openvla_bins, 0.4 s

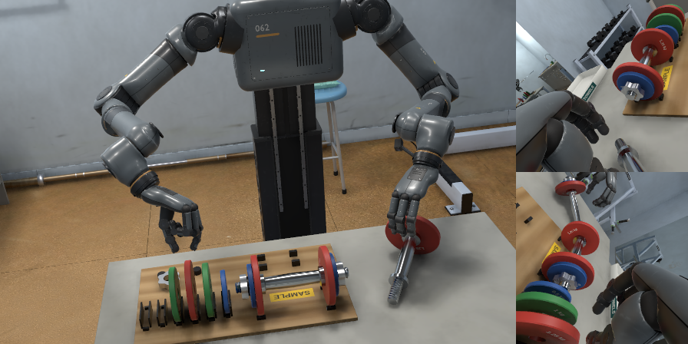R -156 153 1355, 13 99 5, 97 -11 -23, 10, tips 17 27 124, 25 65 125, 6 44 75, -13 40 67. L 327 118 1443, 0 96 30, 59 -24 77, 43, tips 17 -17 123, 26 -76 124, 6 -76 125, -15 -76 121. Base. Camera 1775, -9 -88 -46

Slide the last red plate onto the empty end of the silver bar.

128 128 128 128 128 128 27 128 128 128 128 128 128 128 128 128 128 128 128 127 128 124 113 58 74 114 128 128 128 128 128 128 128 128 128 128 128 128 128 128 128
